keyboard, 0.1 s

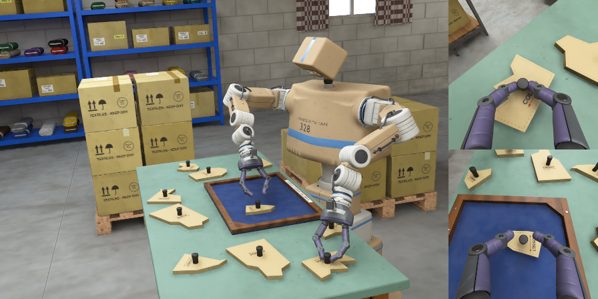R 78 610 1534, 15 73 -66, -97 0 -23, 31, tips 0 -24 146, 0 24 146. L 244 656 1144, -36 73 -58, -85 0 53, 12, tips 0 14 146, 0 -14 146. Base. Camera 1508, -2 28 96, 100 7 0

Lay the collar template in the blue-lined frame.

R> a3 w7 e1 L> r4 x12
